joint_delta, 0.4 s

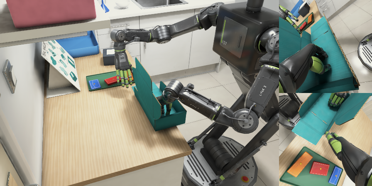R joints 57 32 -38 66 62 -101 -71, 545 -304 899, -1 -43 -90, 2 90 -43, 29, tips 55 104 74, 27 143 97, 4 153 103, -18 145 98, -40 121 88. L joints 39 22 -51 95 60 -76 -31, 432 26 820, -1 10 -99, -15 98 10, 26, tips 15 -28 124, 21 -69 126, 4 -68 126, -13 -66 121, -27 -69 109. Torso joints 436. Base. Camera 802 831 1589, -24 -78 -59, -95 31 -3

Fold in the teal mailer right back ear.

R431512505603494513575499t500500500i500500500m500500500l499502497 L494499488488487498498506t500500500i502489502m500500501l500500500 B500500500
